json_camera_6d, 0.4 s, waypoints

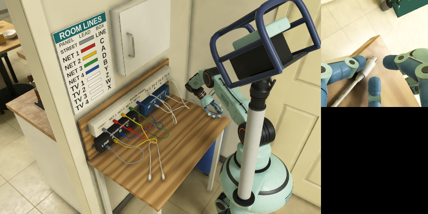R 378 41 1765, 68 73 7, -24 31 -92, 27, tips 0 -21 146, 18 10 146, -19 11 146. Base. Camera 1200, -1 -76 -64
{"arm": {"position": [0.378, 0.041, 1.765], "rotation": [0.690, -0.614, -0.383, -0.236, 0.310, -0.921], "gripper": 0.027, "thumb": [0.000, -0.021, 0.146], "index": [0.018, 0.010, 0.146], "middle": [-0.019, 0.011, 0.146]}, "base": [0.000, 0.000, 0.000]}

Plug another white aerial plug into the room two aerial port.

{"arm": {"position": [0.371, 0.051, 1.759], "rotation": [0.690, -0.613, -0.383, -0.235, 0.311, -0.921], "gripper": 0.027, "thumb": [0.000, -0.022, 0.147], "index": [0.019, 0.011, 0.147], "middle": [-0.019, 0.011, 0.147]}, "base": [0.000, 0.000, 0.000]}
